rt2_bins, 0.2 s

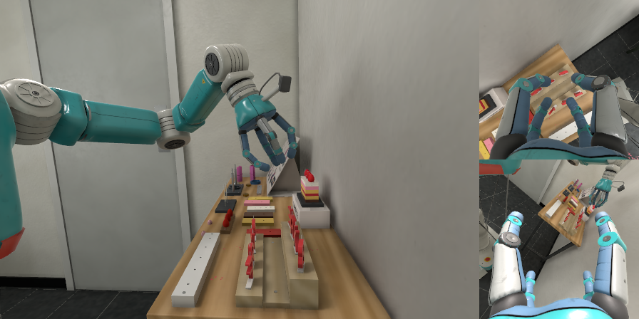R 447 -91 313, -22 88 -43, 98 19 -11, 126, tips 0 -73 123, 72 0 123, 0 72 123, -72 0 123. L 484 403 271, 46 -9 -88, 27 -94 23, 46, tips 0 33 124, 26 0 124, 0 -26 124, -26 0 124. Camera 543 -60 340, -27 95 -14, 96 27 -5

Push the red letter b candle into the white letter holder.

0 128 128 128 128 128 128 0 128 128 128 128 128 128 128 128 128 128 128 128 143 122 100 127 166 155 180 128 129 127 125 128 127 128 131 127 131 128 127
